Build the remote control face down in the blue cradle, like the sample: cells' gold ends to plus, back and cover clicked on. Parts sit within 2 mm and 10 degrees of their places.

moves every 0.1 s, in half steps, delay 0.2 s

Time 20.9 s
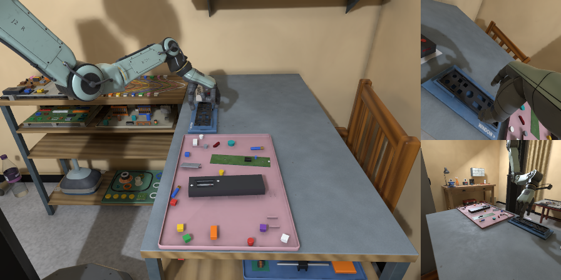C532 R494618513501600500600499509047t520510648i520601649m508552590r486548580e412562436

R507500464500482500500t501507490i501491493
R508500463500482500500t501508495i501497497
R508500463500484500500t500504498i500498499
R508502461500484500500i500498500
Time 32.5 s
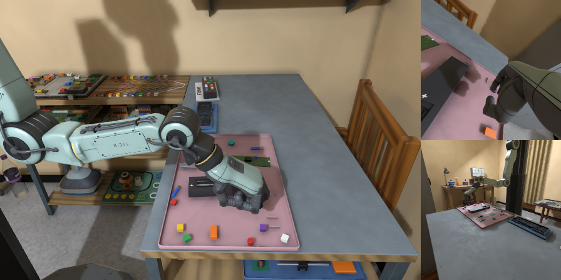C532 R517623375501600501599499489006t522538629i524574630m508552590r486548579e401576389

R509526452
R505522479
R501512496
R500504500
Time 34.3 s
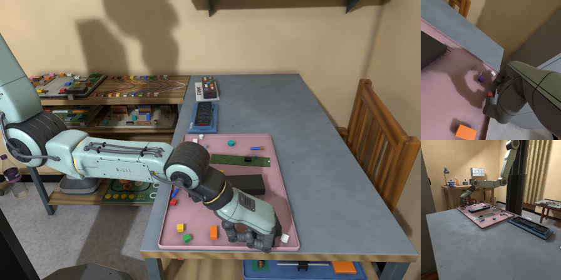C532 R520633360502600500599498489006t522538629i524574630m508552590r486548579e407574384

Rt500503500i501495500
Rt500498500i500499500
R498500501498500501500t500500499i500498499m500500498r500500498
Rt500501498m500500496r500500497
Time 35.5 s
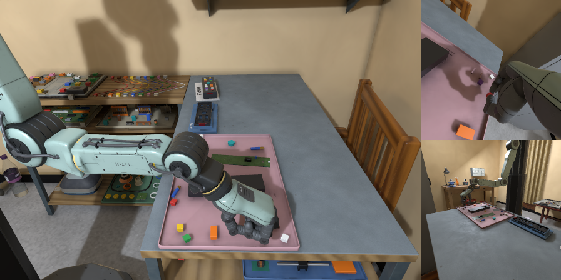C532 R520628362502600499600498491000t522541629i524569631m508552583r486549574e406574385

R475490617502468499500
R473498619503468501500
R474500621501468502500
R474502621503468501500
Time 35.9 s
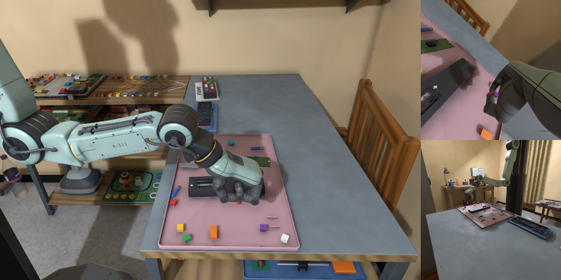C532 R515621384503600499599498511000t522541629i524569631m508552582r486549574e400576389

R474502621503468501500
R474500621502468499500
R474500621502468499500
R473500619503468501500
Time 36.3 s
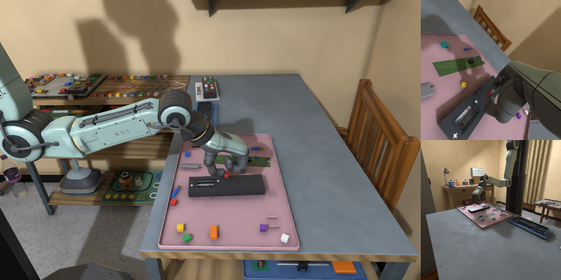C532 R509621410502600500594499534000t522541629i524569631m508552582r486549574e396577393

R476500620503468501500
R476502620503466501500
R474500621503466501500
R474500621503468501500
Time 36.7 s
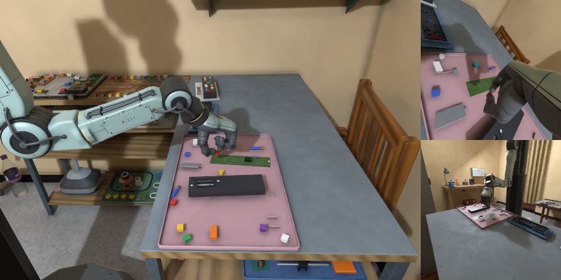C532 R503621436502600500583499555000t522541629i524569631m508552582r486549574e397577396

R474500621502468499500
R474500621502468499500
R474500621503468501500
R476502620503468501500
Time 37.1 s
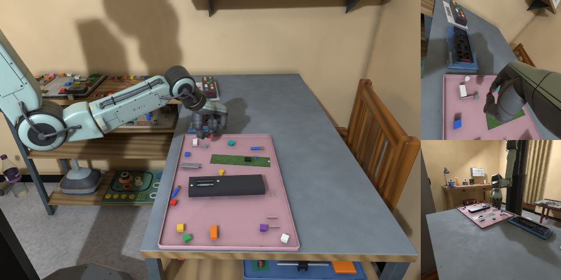C532 R497621463502600500567499574000t522541629i524569631m508552582r486549574e402575402

R475504619503468501500
R478516603502472499500
R482526582502478499500
R488528553503486501500
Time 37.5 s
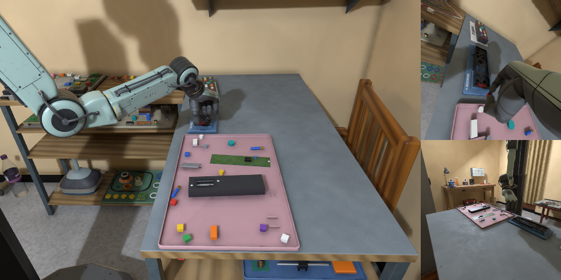C532 R491621489501600501547499588000t522541629i524569631m508552582r486549574e409572412

R496524525
R501514508502498499500
hold
hold
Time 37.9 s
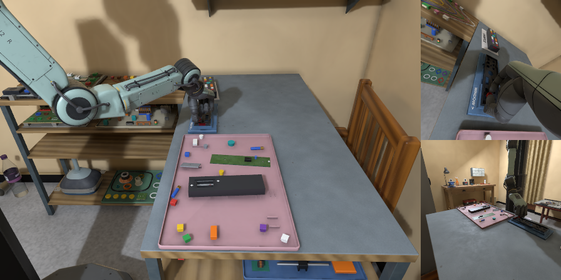C532 R488627501500600501537499593000t522541629i524569631m508552582r486549574e413569418

hold
hold
R499502498
R501504497
R502506499
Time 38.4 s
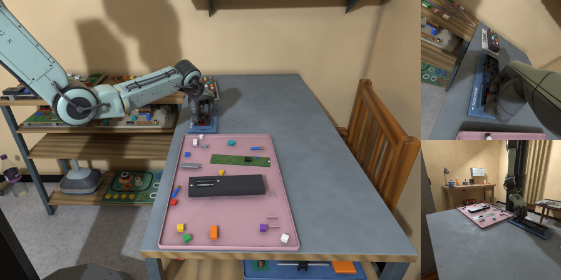C532 R489627502501600501536498593000t522541629i524569631m508552582r486549574e413569418

R500506500
R500506500
R500504500t500502499i500498499
R500502500t500501500i500499500
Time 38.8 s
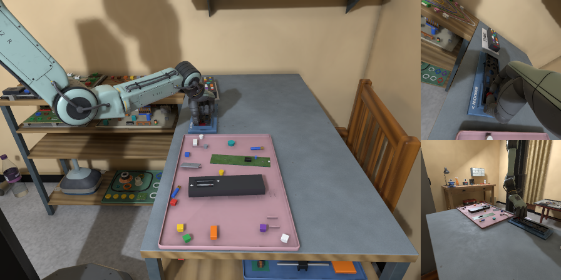C532 R489628501501600502536498593000t522541629i524569631m508552582r486549574e414569418

Rt500499500i500501500
hold
Rt500498500i500502500
Rt500496500i499505500m500500503r500499503
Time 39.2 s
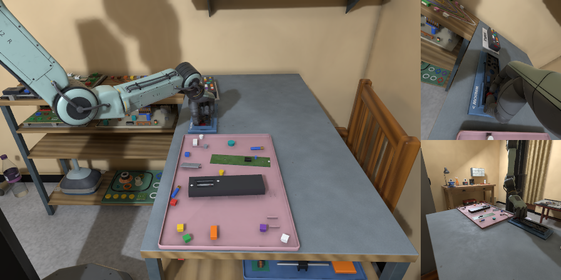C532 R489629501501600502536498593001t522541629i524569631m508552582r486549574e414569418

Rt500498500m500500505r500499504
Rm500500506r500499505
Rt500501500m500500503
Rm500500502
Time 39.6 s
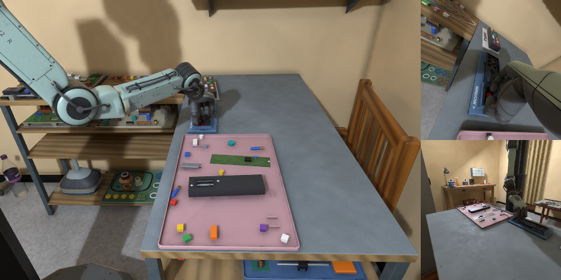C532 R489629501501600502536498593006t522538629i524573631m508552585r486549576e414569418

hold
hold
R501484489500502500500m500501501r500500501
R504472473500506500500
R510474442500512500500
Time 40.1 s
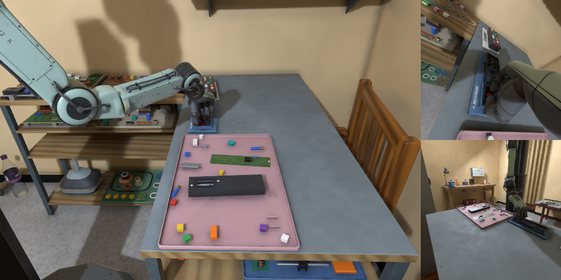C532 R489629501501600502536498593005t522539629i524574631m508552589r486548579e414569418

R514484413500518500500
R517492390500520500500
R518500382500522500500
R517512390498522501500
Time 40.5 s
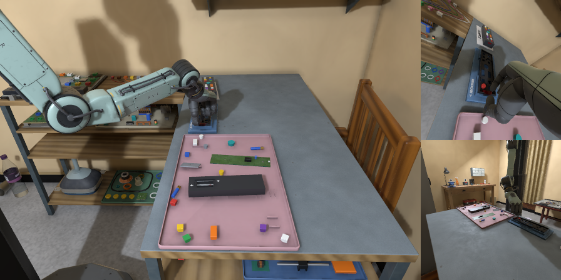C532 R491624489501600502544498590006t522539629i524574631m508553589r486548580e409572412

R513522409498518501500
R510524442498512501500
R505524471
R503514490
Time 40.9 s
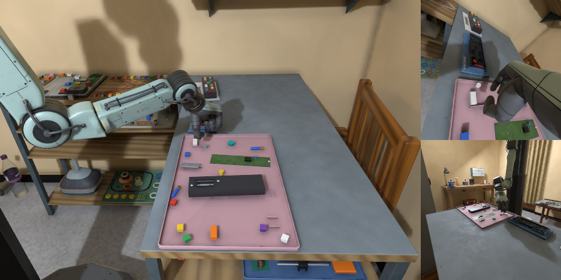C532 R494626466501600502557497582006t522539629i524574631m508553589r486548580e402575402

hold
hold
hold
R500502500
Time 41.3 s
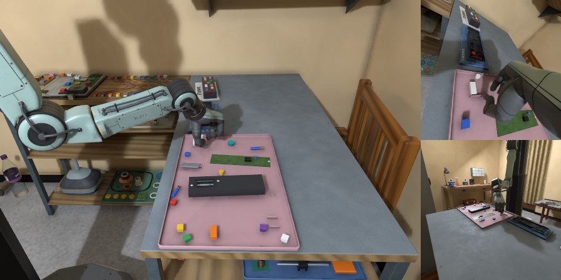C532 R495629462501600501559498581006t522539629i524574631m508553589r486548580e401576401

R501508502
R501512502
R500514500
R500512500
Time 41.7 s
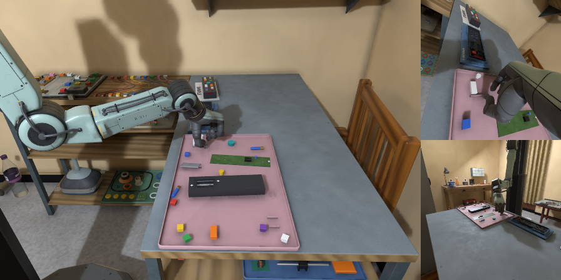C532 R495630463501600501559498581006t522539629i524574631m508553589r486548580e401575401

R499510498
R500506500
R500504500t500501500i500497500
Rt500505500i501494500
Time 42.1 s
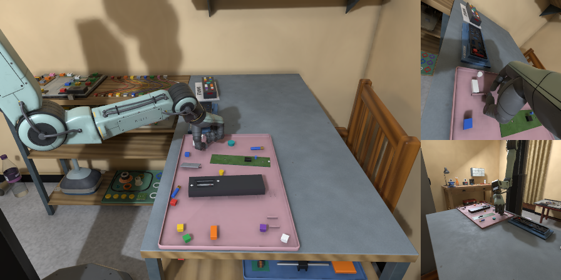C532 R495633462501600501559498581006t522539629i524574631m508553589r486548580e401575401

hold
Ri501494500
Rt500499499i500499499
Rt500501498i500497498m500500498r500500498
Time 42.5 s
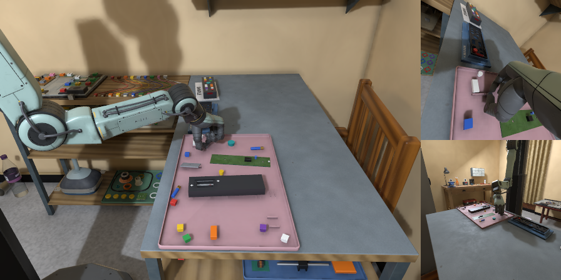C532 R495633463501600501559498581000t522542629i524570631m508553589r486548580e401575401

Rt501502498i500498498m500499496r500500496
R500492500t501503499i501497499
R501482502m500500496r500500497
R499472511m500500497r500501497
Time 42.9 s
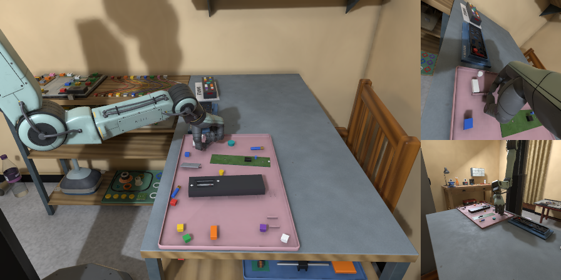C532 R495633463501600501559498581001t522541629i524569631m508552587r486548577e401575401

R500464525
R501458557
R503460588
R502474609
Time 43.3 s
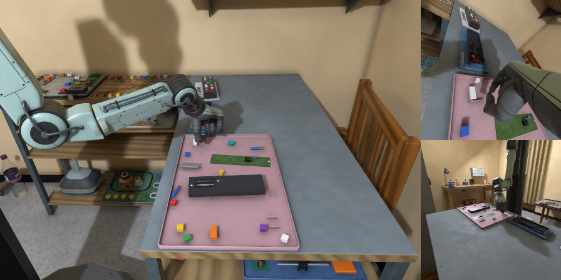C532 R495626467501600501559498580000t522541629i525568631m508552583r486549574e402575402

R502494618
R501512608
R500522585
R499524551
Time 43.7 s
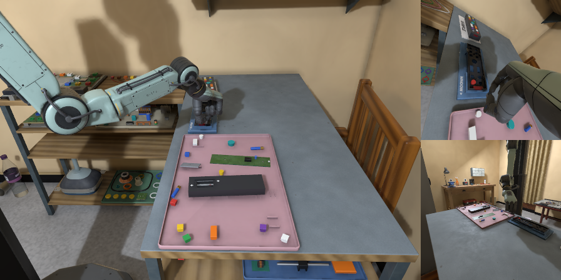C532 R495622491501600501559499581000t522541629i525568631m508552583r486549574e409572412

R500522523
R500514506
hold
hold
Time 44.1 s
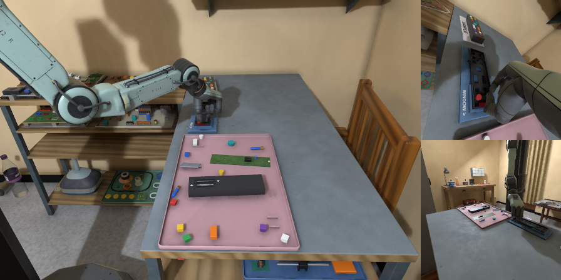C532 R495627501501600501559499581000t522541629i525568631m508552583r486549574e413569419

hold
hold
R501502497503500503500
R503504497506500504500
R503504497503500503500
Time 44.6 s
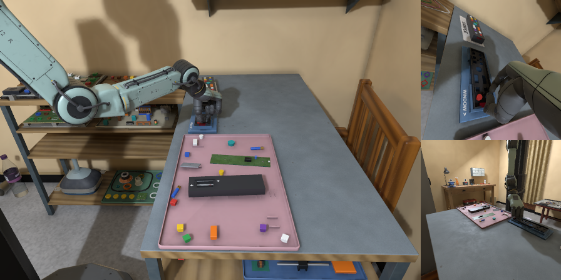C532 R495627501501600501559498581000t522541629i525568631m508552583r486549574e413569419

R502506499
R500506500
R500504500t500502499i500498499m500500499
R500502500t500501500i500499500
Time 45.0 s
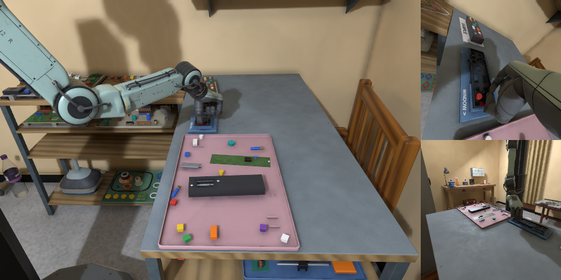C532 R496628501499600504559498581000t522541629i525568631m508552583r486549574e414568419

Rt500499500i500501500m500500501
Rm500500501
Rt500498500i500502500
Rt500496500i499505500m500500502r500500503
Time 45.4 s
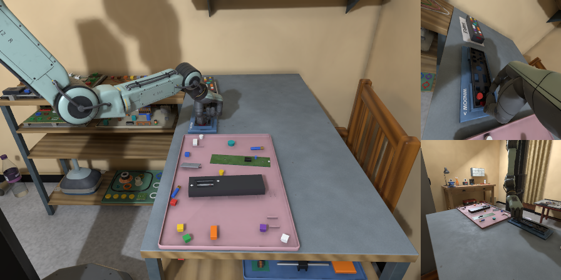C532 R496629501499600504559498581000t522541629i525568631m508552583r486549574e414568419

Rt500498500m500500504r500499504
Rm500500505r500499505
Rt500501500
hold
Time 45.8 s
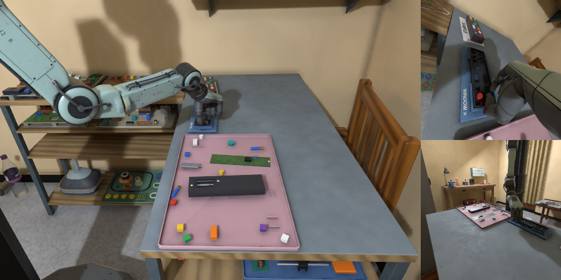C532 R496629501499600504559498581006t522538629i524573631m508552585r486549576e414568419

hold
R502486489500502500500
R506472475500506500500m500500501r500500501
R513470445500514500500
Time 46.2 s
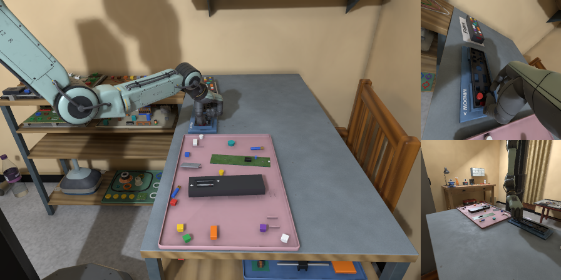C532 R495629500499600503559498580005t522539629i524574631m508552589r486548579e414568419

R520476417500522500500
R527488393500528500500
R529498382498532501500
R530502380498532501500
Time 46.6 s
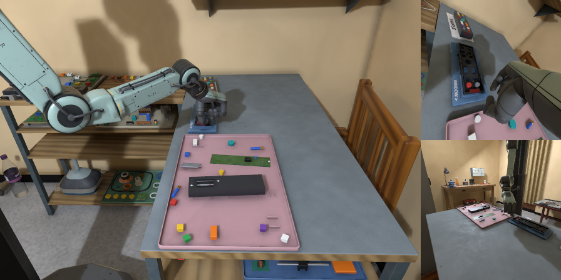C532 R499623486500600504569497572005t522539629i524574631m508552590r486548580e411571413

R530500380497532499500
R530500378497532499500
R530502378498532501500
R530502378498532501500
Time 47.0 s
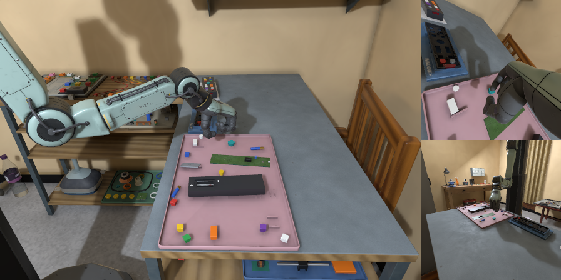C532 R506623460501600504585497553005t522539629i524574631m508552590r486548580e405574404

R530502378496532499500
R532500379496532499500
R532500379498532501500
R532500377497532499500
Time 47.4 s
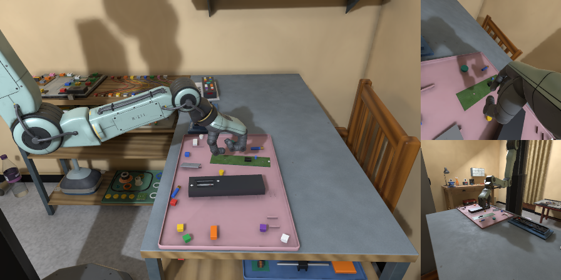C532 R512623433501600503595498532005t522539629i524574631m508552590r486548580e401576398

R530500378497532499500
R530500378496532501500
R532500379496532501500
R532500379497532499500
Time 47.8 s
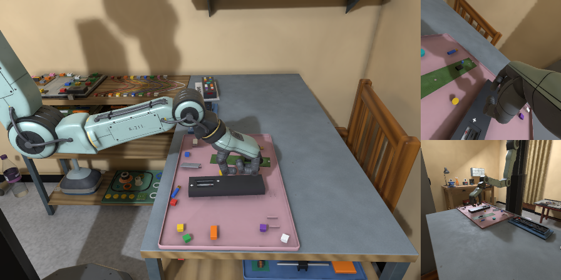C532 R519623406502600502600498508005t522539629i524574631m508552590r486548580e402576394

R530504380497532499500
R527514393497528499500
R523524412496524501500
R515528444496516501500
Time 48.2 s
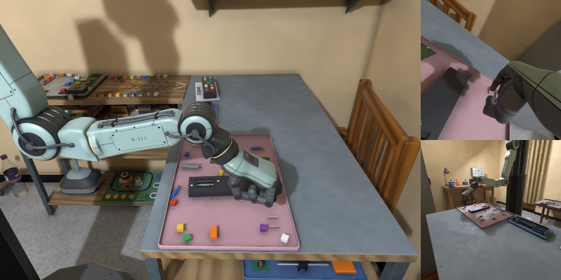C532 R526623380502600501599498484005t522539629i524574631m508552590r486548580e408574390

R508524474497508499500
R504514492
R502504499
hold
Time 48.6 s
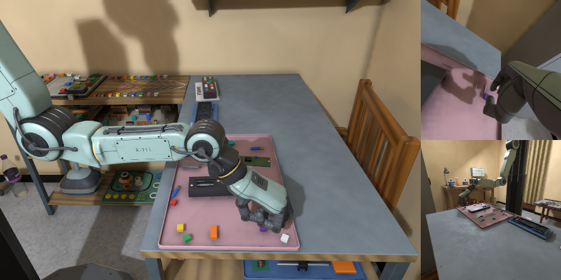C532 R529629369501600500597499474005t522539629i524574631m508552590r486548580e412573387

hold
R500504500
R500508500
R500512500
R500512500
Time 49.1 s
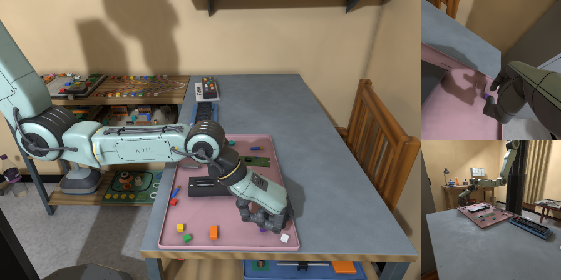C532 R529629369502600499597498474005t522539629i524574631m508552590r486548580e412573387

R500512500
R500510500
R500506500500502500500
R500504500t500502500i500497500
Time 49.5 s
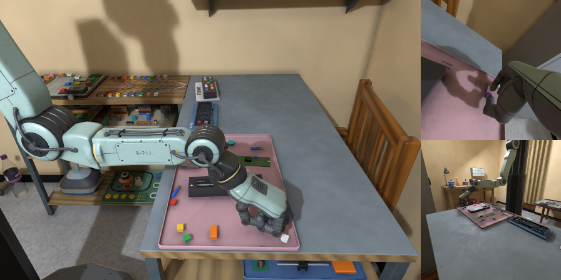C532 R529632369502600499597498474005t522539629i524574631m508552590r486548580e412573387

Rt500505500i500494500
hold
Rt500504500i501494500
R500500500t500500499i500498498
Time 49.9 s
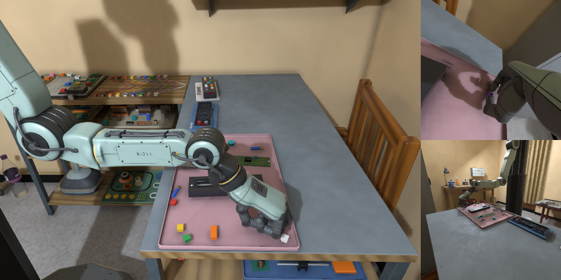C532 R529633369502600499596498474002t522540629i524571631m508552590r486548580e412573387

Rt501501498i501497497m500500497r500501497
R500500500m500500496r500500496
R500492500t501503498i501497499
R501482502500498500500t500504499m500500497r500500497
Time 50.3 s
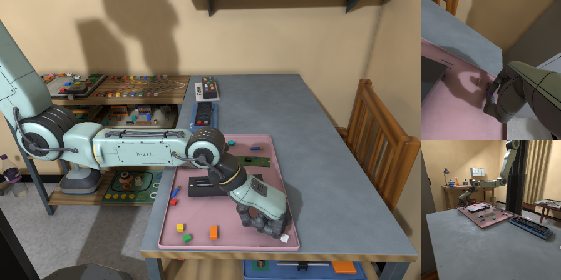C532 R529633369502600499596498474001t522541629i524569631m508552589r486548579e413573387

R497474510500496500500
R495466523500492500500t500503499i500497499m500501497r500501498
R488456551500482500500
R481452579500472500500
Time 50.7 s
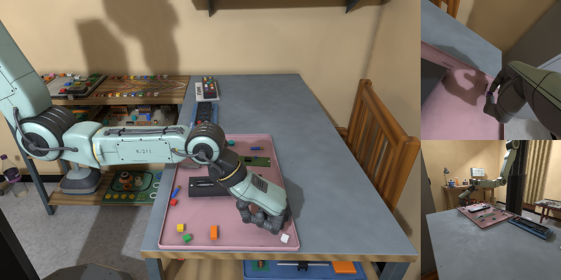C532 R529630370502600499597498475001t522541629i525569631m508552585r486549575e412573387

R476470601501464502500
R475488612501460502500
R473498617501458502500
R471502618503456501500
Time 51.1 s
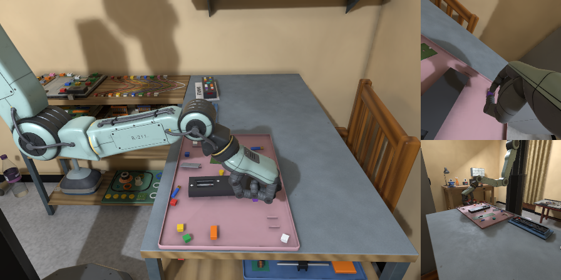C532 R525621386502600499600498494001t522541629i524569631m508553583r486549574e408574390

R473502617503456501500
R473502617502458499500
R471500618502458499500
R471500618503458501500
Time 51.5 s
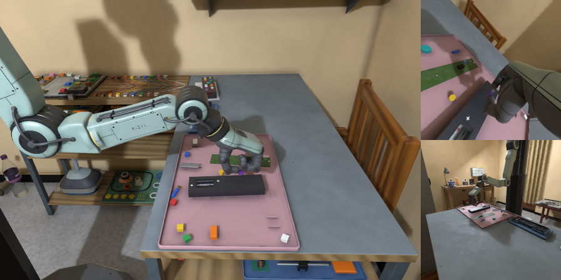C532 R519621411502600499597499526001t522541629i524569631m508553583r486549574e405575394

R473500617503458501500
R473502617503456501500
R473502617503456501500
R473500617503458501500
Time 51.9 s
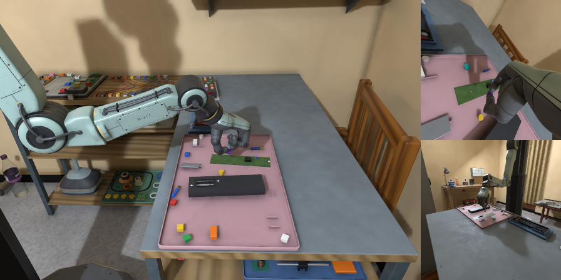C532 R513620434502600500586498552001t522541629i524569631m508553583r486549574e405575398

R471500618503458501500
R473500619503458501500
R473502617502458499500
R473502617502458499500
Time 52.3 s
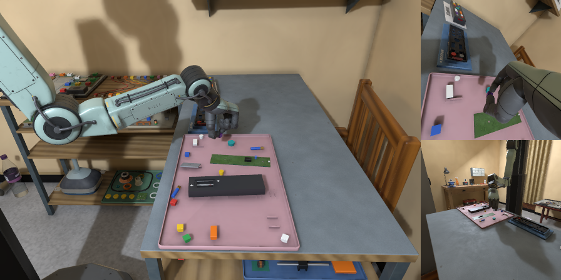C532 R506621463501600501562499579001t522541629i524569631m508553583r486549574e411572405

R471500618501458502500
R472502615501458502500
R478516601502464499500
R483528580502472499500
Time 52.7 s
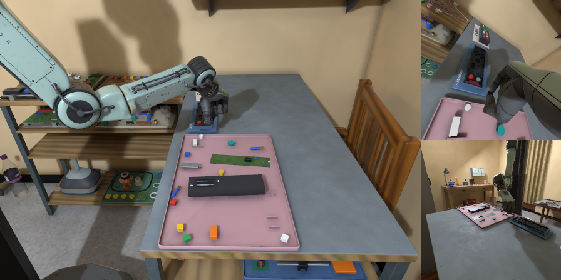C532 R501621485501600501537499593001t522541629i524569631m508553583r486549574e419567415

R487530549503482501500
R495524523503492501500
R498514507
hold
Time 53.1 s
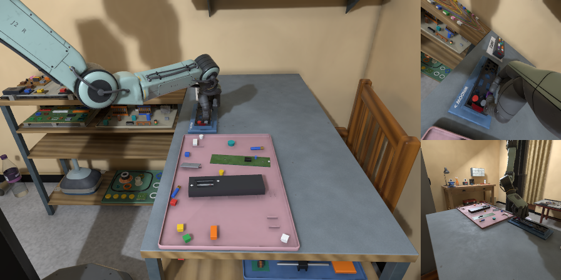C532 R496626506500600501512499599001t522541629i524569631m508553583r486549574e427560425

hold
hold
hold
R502500499499500503500
R502500499498502505500
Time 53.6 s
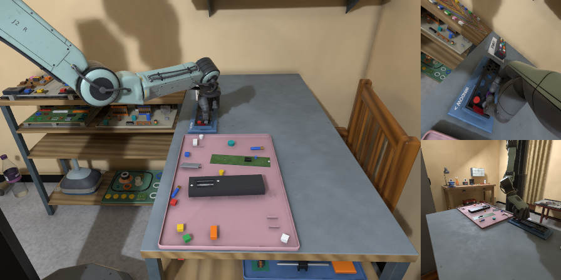C532 R495627507500600502511498599001t522541629i524569631m508553583r486549574e427560426

R503500501498502505500
R501504502498502505500
R500506500499502504500
R500508500
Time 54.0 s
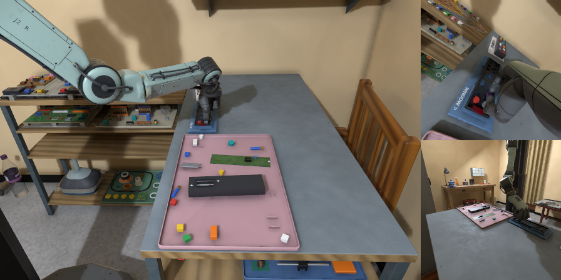C532 R496627507497600500512500599001t522541629i524569631m508553583r486549574e429559427

R502506499
Ri500498499
R500502500t500501500i500499500
Rt500499500i500501500
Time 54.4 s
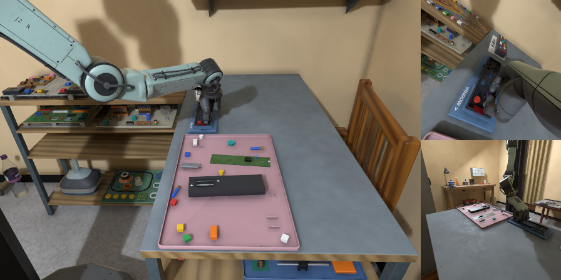C532 R496629507495600500513501599001t522541629i524569631m508553583r486549574e430558428

hold
Rt500498500i500502500
Rt500496500i499505500m500500502r500500502
Rt500498499i499504499m500499505r500499504
